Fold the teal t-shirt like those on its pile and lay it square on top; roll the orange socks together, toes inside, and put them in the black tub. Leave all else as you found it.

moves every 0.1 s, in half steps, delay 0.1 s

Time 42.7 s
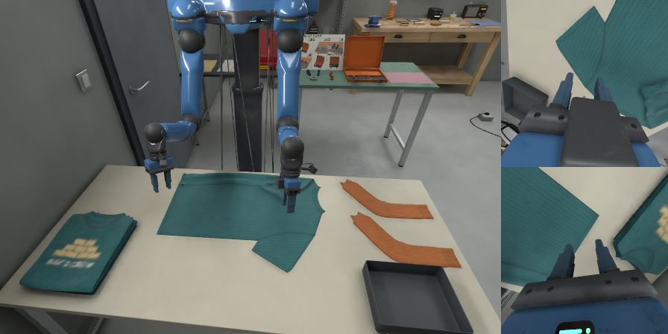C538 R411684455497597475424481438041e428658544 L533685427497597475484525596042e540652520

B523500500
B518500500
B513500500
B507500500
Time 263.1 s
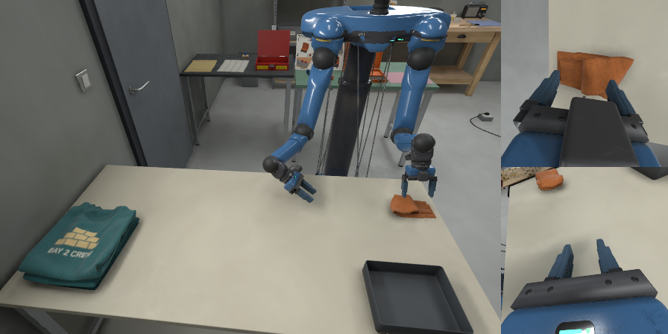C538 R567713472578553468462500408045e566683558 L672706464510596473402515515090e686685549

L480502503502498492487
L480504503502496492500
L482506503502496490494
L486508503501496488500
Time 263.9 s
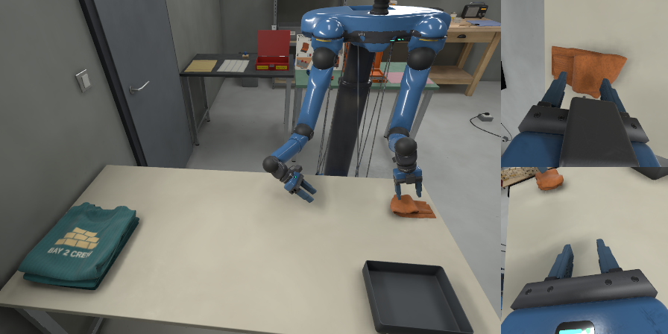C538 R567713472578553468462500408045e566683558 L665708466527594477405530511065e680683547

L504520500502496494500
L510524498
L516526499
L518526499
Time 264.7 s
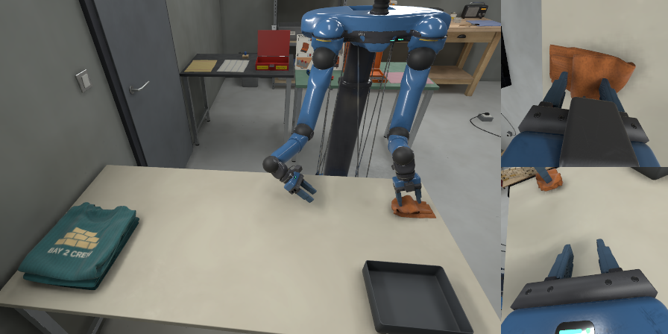C538 R567713472578553468462500408045e566683558 L669718465531592478406534509062e681684549

L504502500
hold
hold
hold
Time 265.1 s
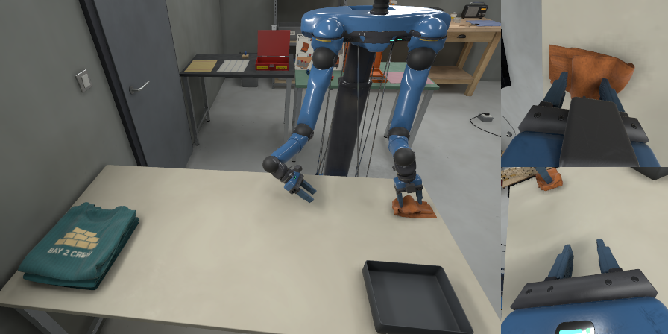C538 R567713472578553468462500408045e566683558 L670719465531593478406533509062e682685549

hold
L500504502500502510497
L500506502501502520493
L502508500503500524500
L500506500503500522483
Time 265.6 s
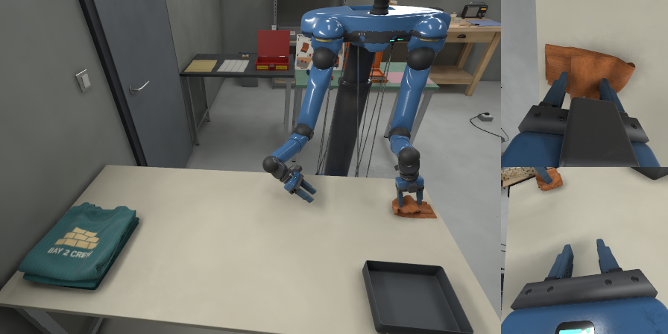C538 R567713472578553468462500408045e566683558 L670720465522595479403524510062e683685550

L498504500501500512500
L496502500500500502472
L494502500500500496500
L494500500500500492461
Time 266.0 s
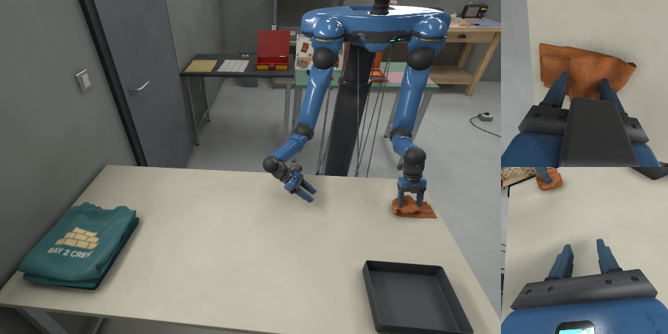C538 R567713472578553468462500408045e566683558 L670720465515597480402517510057e685685550

L494500500500500492500
L494500500500500490490
L496500500500500490490
L496500500498500492490
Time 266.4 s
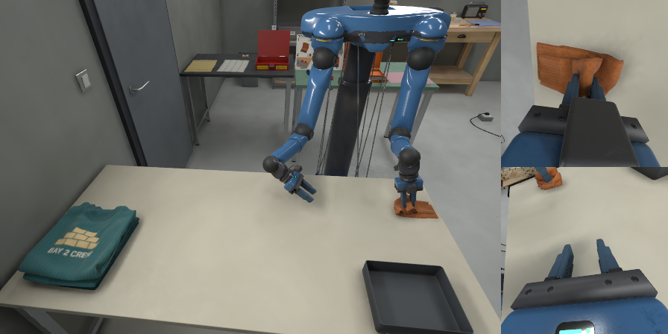C538 R567713472578553468462500408045e566683558 L669720465521595479403524510023e683685550

L496502500498500496490
L498502500500500498490
L500500500500500500490
L502500500500500500493
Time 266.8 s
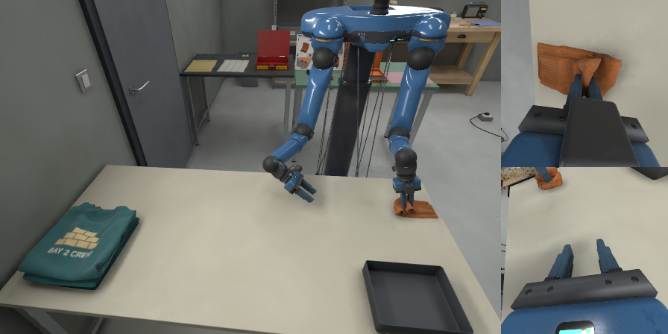C538 R567713472578553468462500408045e566683558 L668721465524595478404527510015e682685550

L502502500500500500493
L500500500500500500492
L500500500500500500492
L500500500500500500494
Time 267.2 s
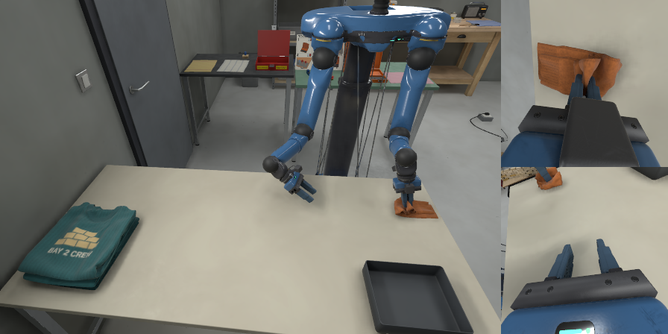C538 R567713472578553468462500408045e566683558 L668721465524595478404526510011e682685550

L500500500500500500494
L500500500500500500494
hold
L500500500500500500495
L500500500500500500495
L500500500500500500495
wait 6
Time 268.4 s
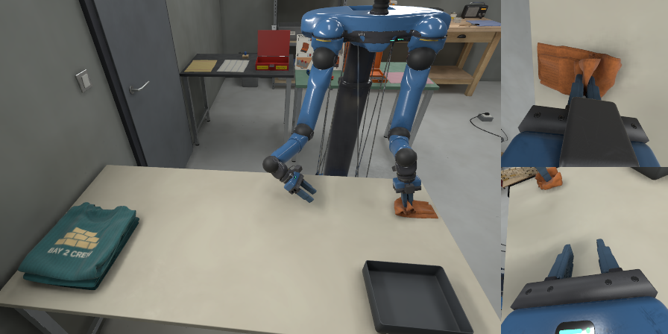C538 R567713472578553468462500408045e566683558 L668720465524595478404526509010e682685550

hold
L498492500500500504500
L496484502498502508500
L494476502498502510500
L492474502499502512500
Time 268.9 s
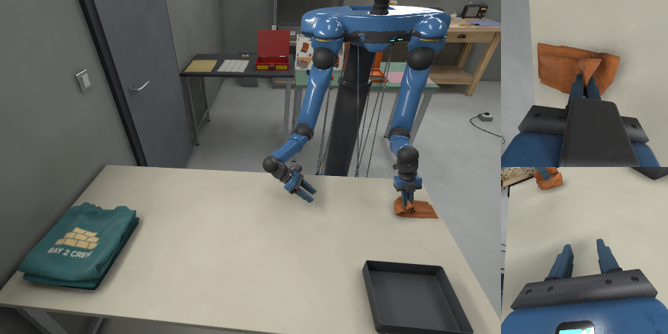C538 R567713472578553468462500408045e566683558 L667718465520595478403522510010e683685550

L488472501497502516500
L484474501497504518500
L480474501499504520500
L478474503499504522500
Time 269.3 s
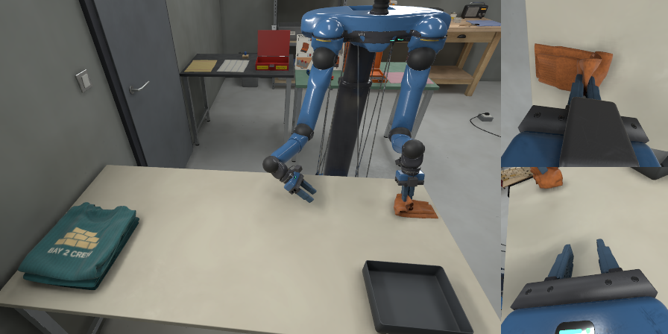C538 R567713472578553468462500408045e566683558 L664712466508597476401511512010e684685550

L476474503497504524500
L474478503497504524500
L474482503499502524500
L476486503501502522500
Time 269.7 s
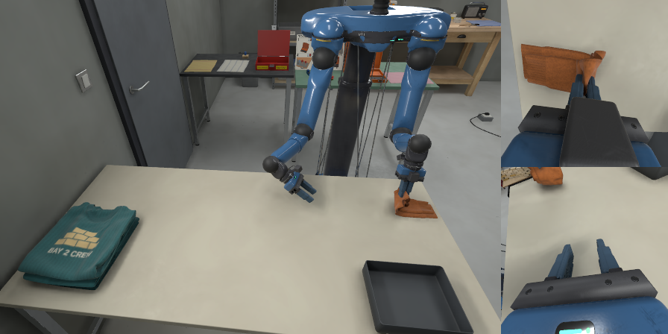C538 R567713472578553468462500408045e566683558 L659707466490596474401494514010e685686550

L476490503501502520500
L478490503501502520500
L480492503501502518500
L484494503501502514500
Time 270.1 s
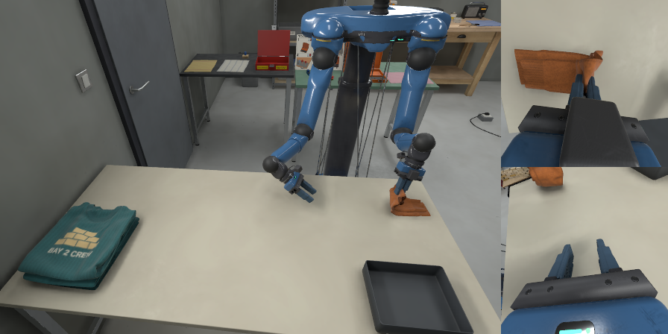C538 R567713472578553468462500408045e566683558 L654705467475594475404479516010e687686550

hold
L498498502
L498500502500500502500
hold
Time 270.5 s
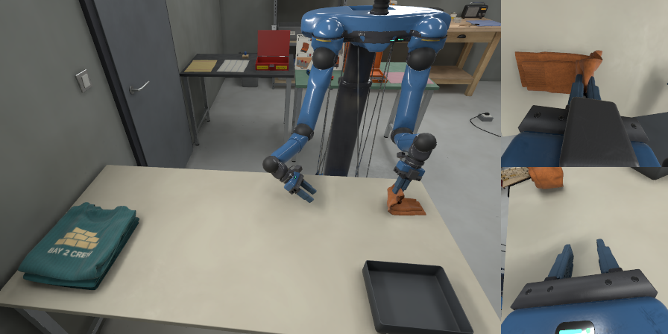C538 R567713472578553468462500408045e566683558 L652704467471593476405475516010e687686551

hold
L494502500500500502500
L488506503502502506500
L484508505504502508500
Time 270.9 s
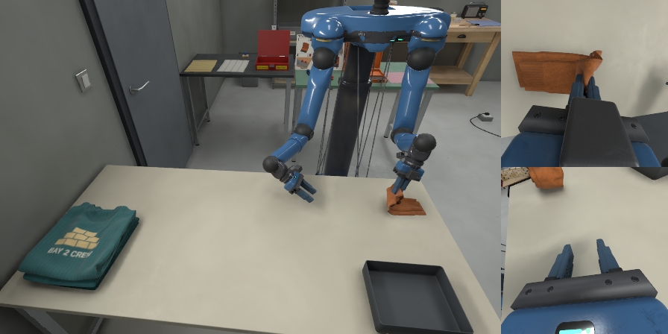C538 R567713472578553468462500408045e566683558 L651705468470592476405473516010e687686551

L482508505504502510500
L478512505504502510500
L478514507507504512500
L478516507507504512500
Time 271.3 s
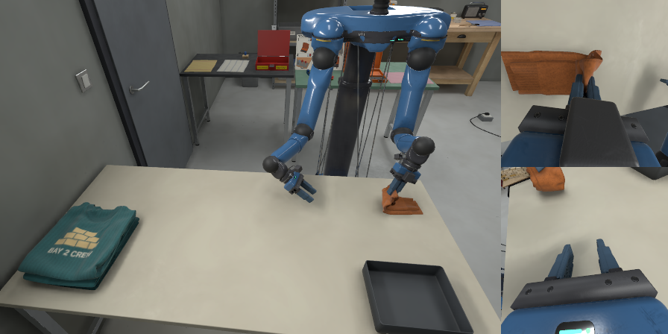C538 R567713472578553468462500408045e566683558 L647708469464591480407466516010e687686551

L478518507507504512500
L476518509509504512500
L478520509509502512500
L482520507508502510500
